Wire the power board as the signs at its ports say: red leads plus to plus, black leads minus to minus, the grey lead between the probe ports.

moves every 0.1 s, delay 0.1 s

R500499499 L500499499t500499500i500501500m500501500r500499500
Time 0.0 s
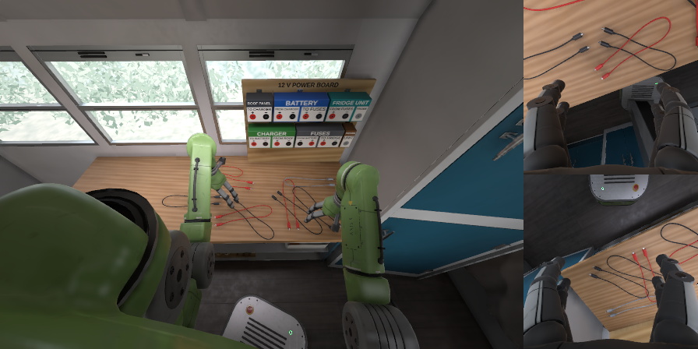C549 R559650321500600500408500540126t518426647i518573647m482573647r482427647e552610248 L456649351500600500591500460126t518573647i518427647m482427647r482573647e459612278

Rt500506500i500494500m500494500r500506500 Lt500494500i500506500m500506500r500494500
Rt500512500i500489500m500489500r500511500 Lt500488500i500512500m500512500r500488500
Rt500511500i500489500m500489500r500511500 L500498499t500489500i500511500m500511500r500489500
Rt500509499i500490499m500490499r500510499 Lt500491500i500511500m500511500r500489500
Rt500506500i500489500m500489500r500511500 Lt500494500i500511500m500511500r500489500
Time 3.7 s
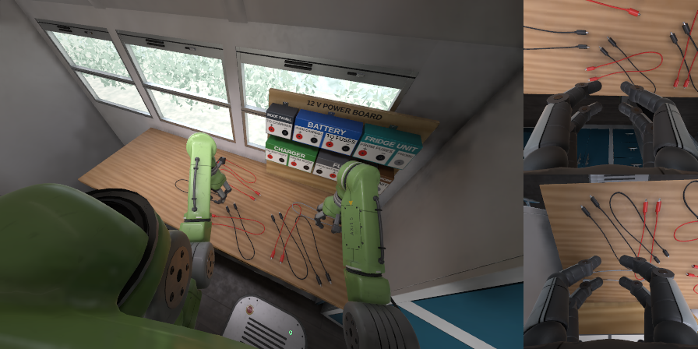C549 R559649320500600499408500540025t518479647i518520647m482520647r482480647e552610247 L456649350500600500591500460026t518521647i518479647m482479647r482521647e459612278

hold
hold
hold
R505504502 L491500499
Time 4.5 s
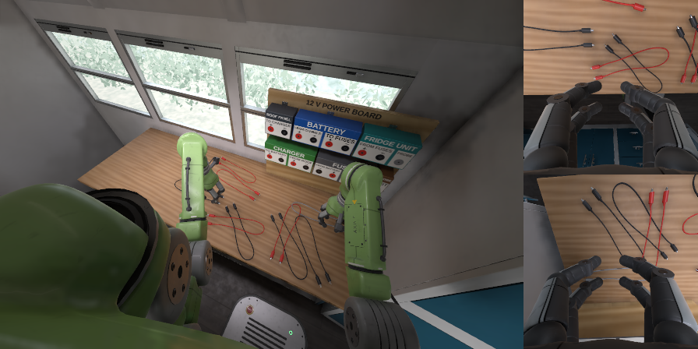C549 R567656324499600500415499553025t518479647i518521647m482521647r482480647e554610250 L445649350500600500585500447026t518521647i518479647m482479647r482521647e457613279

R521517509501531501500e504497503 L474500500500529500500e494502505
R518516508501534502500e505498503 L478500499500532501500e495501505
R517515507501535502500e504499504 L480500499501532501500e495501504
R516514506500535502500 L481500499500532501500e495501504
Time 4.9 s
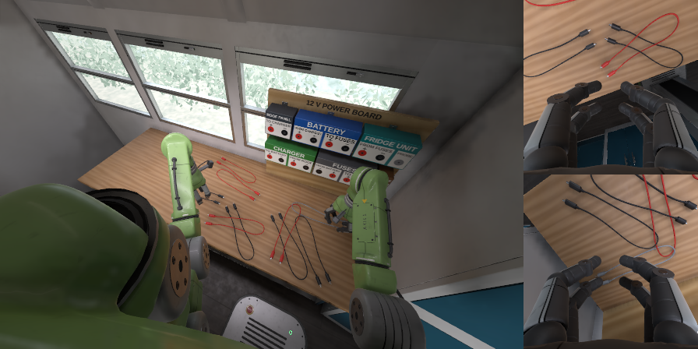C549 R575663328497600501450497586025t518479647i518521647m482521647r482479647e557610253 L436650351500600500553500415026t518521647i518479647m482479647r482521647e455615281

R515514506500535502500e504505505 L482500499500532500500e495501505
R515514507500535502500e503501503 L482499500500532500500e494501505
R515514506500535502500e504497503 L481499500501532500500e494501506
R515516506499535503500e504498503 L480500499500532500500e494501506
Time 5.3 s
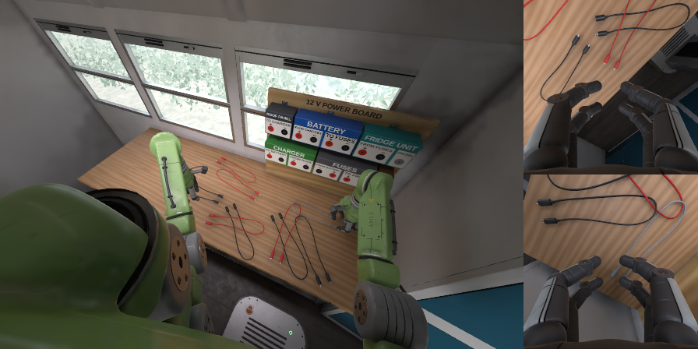C549 R581669331495600502498497600025t518479647i518521647m482521647r482479647e560610255 L428649351500600500510500400026t518521647i518479647m482479647r482521647e452614283

R515517506499534503500e505498505 L479500499500532501500e493501506
R516520507499534503500e505498505 L477500500500532501500e492501507
R517524508499531502500e505498505 L474500500500530500500e490501508
R516524507499521501500e505498506 L472500500500521500500e489500508
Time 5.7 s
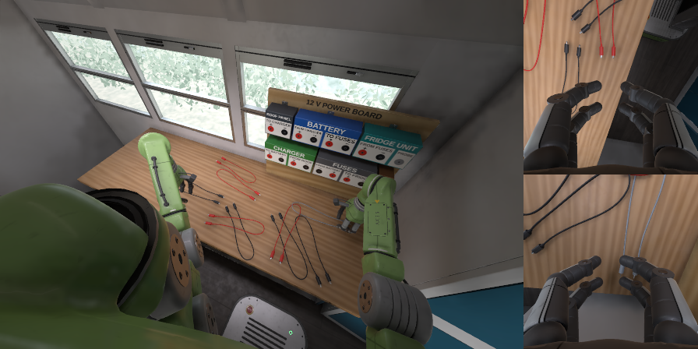C549 R586677334493600504539500592025t518479647i518521647m482521647r482479647e564609260 L419650351500600500471500404026t518521647i518479647m482479647r482521647e449615286

R513521506500509501500e505498506 L473500499500510500500e489499507
R510516504e504499505 L478500499501504501500e491499506
R507510502 L485499499501501501500
R504505500 L493499499
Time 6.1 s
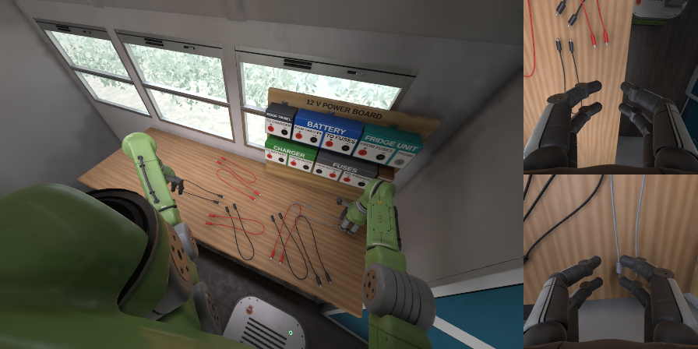C550 R591684336492600504546500589025t518479647i518521647m482521647r482479647e567608263 L410650351500600500461500408026t518521647i518479647m482479647r482521647e445614288

R502502500
hold
hold
hold
R502505500t500506500i500495500m500495500r500505500
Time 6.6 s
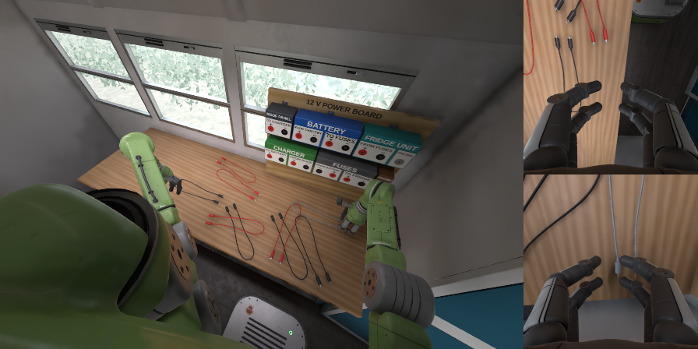C549 R591685336492600504546500589025t518479647i518521647m482521647r482479647e567608263 L409650352500600500462500408026t518521647i518479647m482479647r482521647e445614288

R503511502
R504514503t500506500i500495500m500495500r500505500
R504514503t500506500i500495500m500495500r500505500
R505514503t500506500i500495500m500495500r500505500
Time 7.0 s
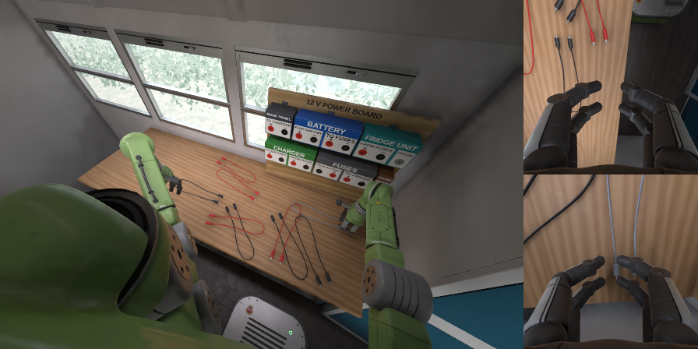C549 R592689338492600504546500589014t518486647i518516647m482516647r482484647e568610266 L409650352500600500462500408026t518521647i518479647m482479647r482521647e445614288

R505514503500499500500t500506500i500495500m500495500r500505500
R504513503t500506500i500495500m500495500r500505500
R504513503t500505500i500495500m500495500r500505500
R503511501i500495500m500495500r500505500
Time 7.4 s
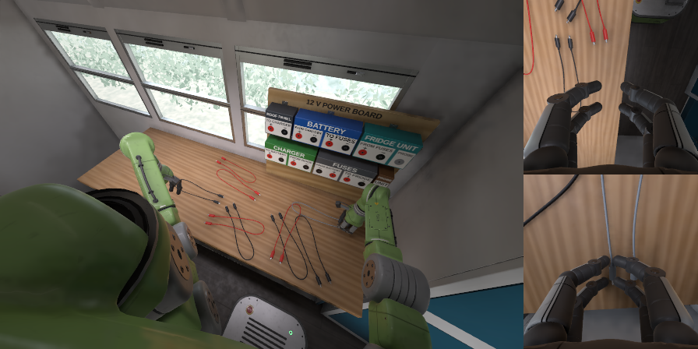C550 R594695339492600503545501589000t518494647i518510647m482510647r482490647e570612269 L409650352500600500462500408026t518521647i518479647m482479647r482521647e445614288

R501509500t500502499i500498499m500499499r500501499
R500507499t500512494i500483492m500484492r500516492
R500506499t500519490i500475486m500476487r500524487
R500505498t500511495i500485493m500486494r500514494
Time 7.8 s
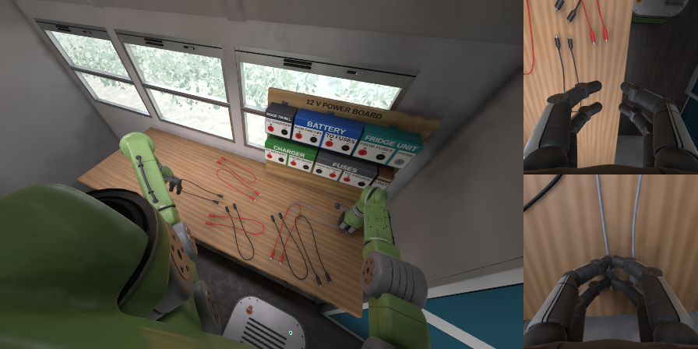C549 R595699340492600504545500589000t518497646i518507646m482506646r482493646e571613270 L409650352500600500462500408026t518521647i518479647m482479647r482521647e445614288

R499507497t500503498i500496498m500496498r500505498
R498507495m500496499r500504499
R497507492t500503498m500496499r500503499
R495507488500500501500m500496499
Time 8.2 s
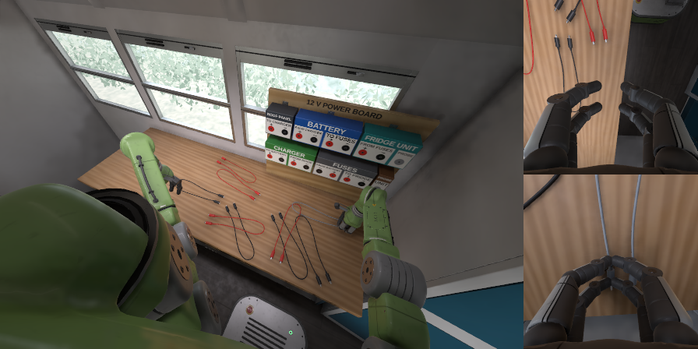C549 R595699340493600504545499589000t518496646i518508646m482507646r482494646e570613270 L409650352500600500462500408026t518521647i518479647m482479647r482521647e445614289

R493507485i500496498
R493507484t500502498
R495504489
R498498494m500500501 L501499499
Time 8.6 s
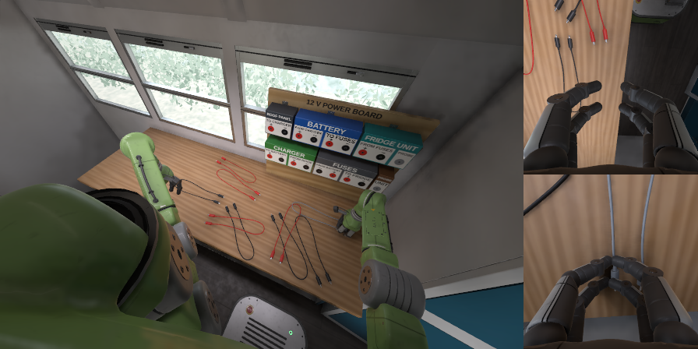C549 R592700336493600504545499589000t518495646i518508646m482503644r482491647e568615265 L409650352500600500462500408026t518521647i518479647m482479647r482521647e445614289

R500492497t500502499r500505498
R501485498t500497500i500501500m500504501r500500499
R500480498t500488501i500509501m500511501r500492500
R499479497t500484501i500514501m500516501r500487500
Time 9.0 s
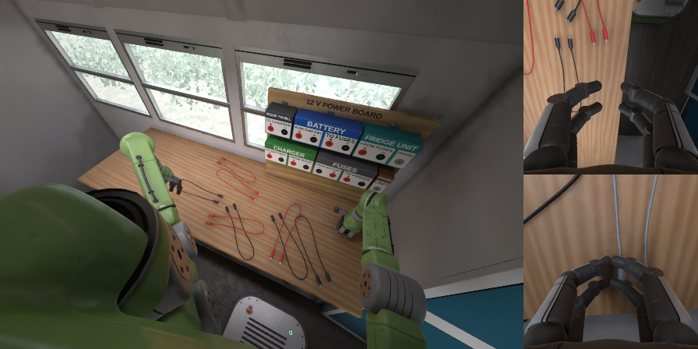C550 R592696335492600504545500589000t518493646i518508646m482507646r482492646e567614263 L409650352500600500462500408026t518521647i518479647m482479647r482521647e445614288

R500480498i500513501r500488501
R500488498
R501495500i500503500r500497500
R500499500m500501500
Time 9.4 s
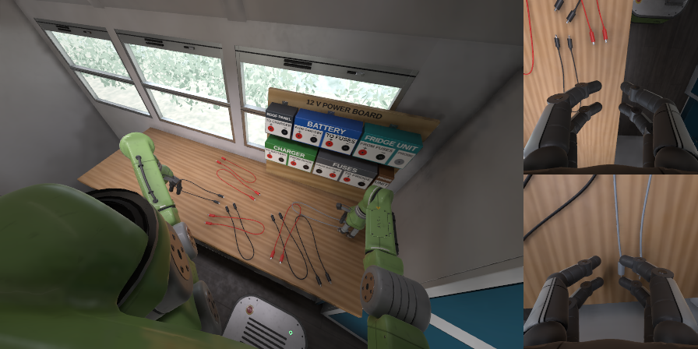C549 R592689335492600504545500589028t518478647i518522647m482521647r482479647e567612262 L409650352500600500462500408026t518521647i518479647m482479647r482521647e445614289

hold
Ri500499500
Rt500501500m500499500
R501500499
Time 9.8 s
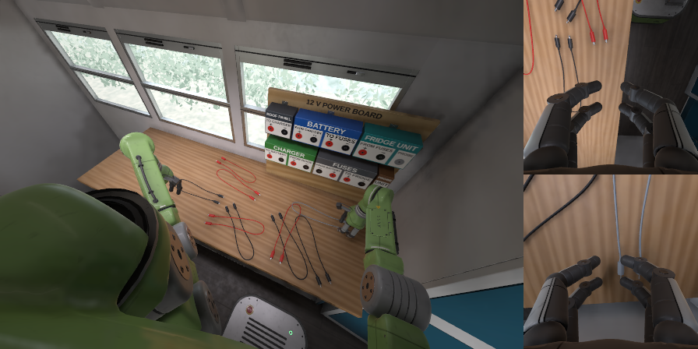C549 R592689335492600504545500589027t518479647i518522647m482521647r482479647e567612262 L409650352500600500462500408026t518521647i518479647m482479647r482521647e445614288

R502504502
R502508505
R502511507e504507509 Le500499501
R503511508500499500500
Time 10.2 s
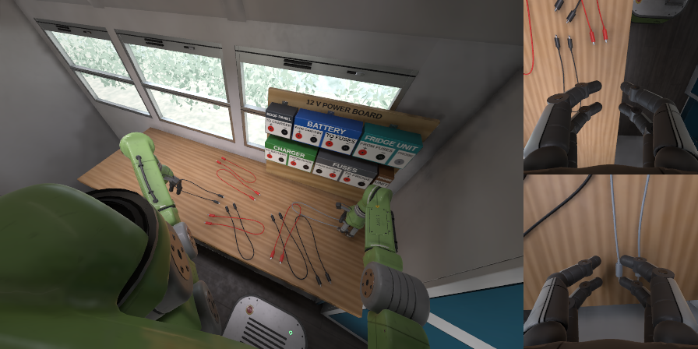C549 R592692337492600504545500589026t518479647i518521647m482521646r482479647e568613265 L409649352500600500462500408026t518521647i518479647m482479647r482521647e445613288

R504511507
R503510507
R502513503
R501515501
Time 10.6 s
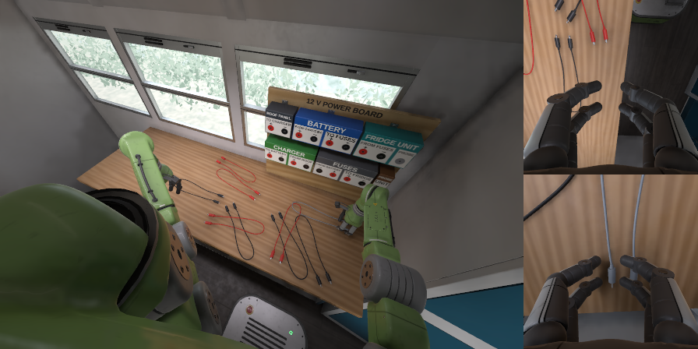C550 R593698340492600503544501590026t518479647i518521647m482521646r482479647e570613269 L409649352500600500462500408026t518521647i518479647m482479647r482521647e445613288

R500513499
R500508499t500503500i500496500m500497500r500503500
R500504499t500506500i500494500m500495500r500505500
R500502499i500494500r500505500
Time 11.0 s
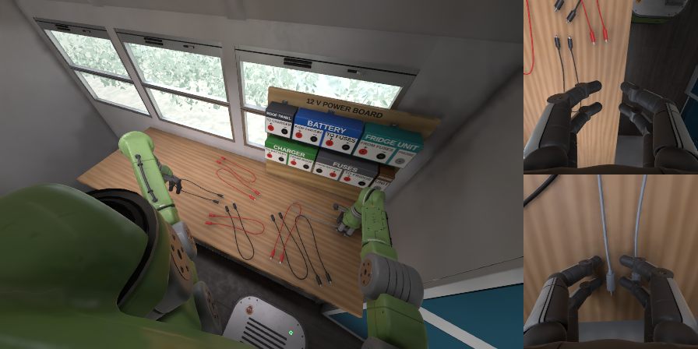C549 R594701340492600504544500590018t518483647i518517647m482518646r482482647e570615270 L409649352500600500462500408026t518521647i518479647m482479647r482521647e445613288

R500502498t500506500i500494500m500495500r500505500
R500503498t500506500i500494500m500495500r500505500
Rt500506500i500494500m500495500r500505500
R500504498t500506499i500494499m500495500r500505500
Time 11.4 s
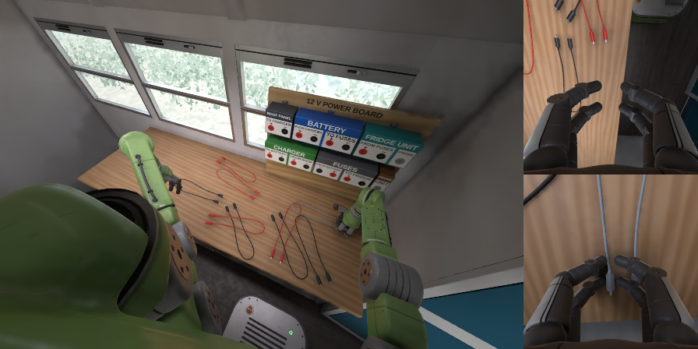C549 R594701340493600504544500590004t518490647i518510647m482514647r482486647e570615270 L409649352500600500462500408026t518521647i518479647m482479647r482521647e445613288

Rt500506499i500494499m500495500r500505500
R500505498t500505500i500494500m500501500r500501500
R500506498t500504500i500495500m500501500r500500499
Rt500505500i500494500
